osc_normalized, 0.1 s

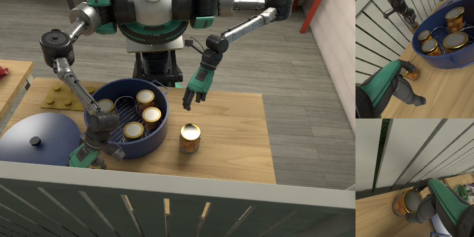R 730 -257 102, 0 1 -100, 51 -86 -1, 68, tips 15 6 124, 24 89 125, 6 89 125, -10 43 56, -22 42 51. L 475 119 140, 0 0 -100, -76 64 0, 82, tips 15 2 124, 24 -95 125, 7 -95 126, -10 -40 66, -21 -39 60. Base. Camera 1079 -38 854, -58 9 -81, 13 99 2

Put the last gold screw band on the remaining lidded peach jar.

[0.001, 0.002, -0.002, 0.001, -0.001, -0.122, -0.11, 0.000, 0.000, 0.000, 0.000, 0.000, 0.000, 0.000, 0.000, 0.000, 0.000, 0.000, 0.000, 0.000, 0.000, 0.000, 0.000, 0.000, 0.000, 0.000, 0.000, 0.000, -0.71, 0.000, 0.000, 0.000, 0.000, 0.000, 0.000, 0.000, 0.000, 0.000, 0.000, 0.000, 0.000, 0.000, 0.000, 0.000, 0.000, 0.000, 0.000]
